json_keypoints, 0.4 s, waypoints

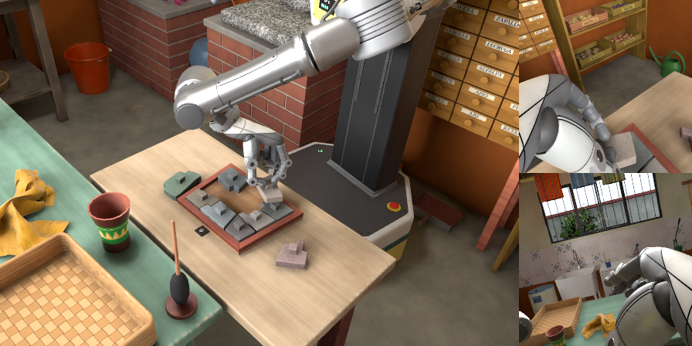R 512 -102 1009, 42 75 -51, 89 -23 39, 104, tips 9 -10 133, 25 112 135, 7 113 135, -11 113 131. L 582 310 750, 9 42 -90, 98 -19 1, 1, tips 18 -39 123, 20 -64 124, 7 -48 68, -11 -46 60. Camera 1040 878 1365, -47 -62 -63, -81 58 4
{"right": {"points": [462.3, -191.9, 1071.2, 457.0, -87.6, 985.7, 567.5, -116.4, 1033.3], "thumb": [8.8, -10.0, 133.1], "index": [24.9, 112.2, 134.9], "middle": [6.5, 112.7, 135.3], "ring": [-11.4, 113.1, 131.3]}, "left": {"points": [571.2, 259.3, 858.6, 592.1, 308.1, 750.5, 571.7, 312.1, 750.4], "thumb": [17.8, -39.3, 122.7], "index": [19.8, -64.1, 123.7], "middle": [7.2, -48.2, 67.9], "ring": [-10.7, -46.3, 60.3]}}

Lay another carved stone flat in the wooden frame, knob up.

{"right": {"points": [462.1, -191.7, 1071.1, 456.8, -87.4, 985.5, 567.3, -116.0, 1033.2]}, "left": {"points": [592.0, 229.7, 855.4, 597.0, 282.5, 747.3, 577.1, 280.4, 747.2], "thumb": [19.8, -53.2, 116.7], "index": [21.5, -50.3, 116.5], "middle": [7.2, -47.9, 68.5], "ring": [-10.7, -45.9, 60.4]}}
